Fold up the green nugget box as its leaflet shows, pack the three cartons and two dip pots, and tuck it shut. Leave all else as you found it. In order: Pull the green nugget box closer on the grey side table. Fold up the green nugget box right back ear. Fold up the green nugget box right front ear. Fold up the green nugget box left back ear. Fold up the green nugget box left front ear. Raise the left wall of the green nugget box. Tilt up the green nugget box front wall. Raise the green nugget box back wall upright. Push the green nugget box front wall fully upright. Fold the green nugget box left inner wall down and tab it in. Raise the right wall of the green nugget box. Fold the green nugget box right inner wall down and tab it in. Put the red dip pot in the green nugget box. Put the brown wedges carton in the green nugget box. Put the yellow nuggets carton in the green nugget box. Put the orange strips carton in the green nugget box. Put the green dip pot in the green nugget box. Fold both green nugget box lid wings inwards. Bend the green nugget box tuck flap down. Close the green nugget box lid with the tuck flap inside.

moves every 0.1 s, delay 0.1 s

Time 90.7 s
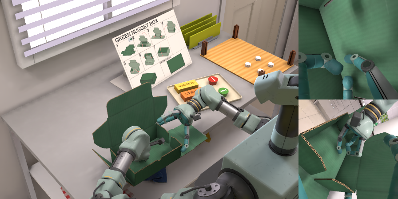C539 R517766525426530440434452558141t500409638i550529650m426543643e617762521 L493786515504586550573532439010t500499646i517491608m484490608e469742418

Rt500530512i483490502m531480508
Rt500523511i501501502m520484508
Rt501515508i520511501m509488506
Rt501512506i524514499m504490505
Rt501509504i522513497m501492503
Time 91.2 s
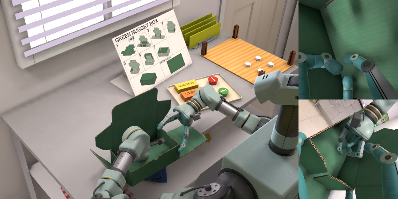C539 R517766525427530439433453558139t500409642i546527652m426545643e616762522 L493786515504586550573532439010t500499646i517491608m484490608e469742418

Rt501506503i509505498m502495502
Rt500503501i493496501m503499501
Rt500500501i487492502m502501500
Rt500499500i490494502m501502499
Rt500499500i497498502m500502499 Lt500517508
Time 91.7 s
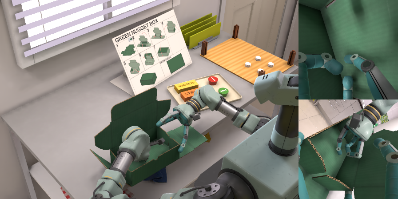C539 R516765525426530439433453557142t500404640i551529652m422546641e616762521 L493786515504586550573532439010t500499646i517491608m484490608e469742418

Rt500499499i504502501m499501498
Rt500496495i525514491m489506492
Ri528516488m487506490
Rt500500498i525514488m487505491
Rt500505501i514509491m492502494
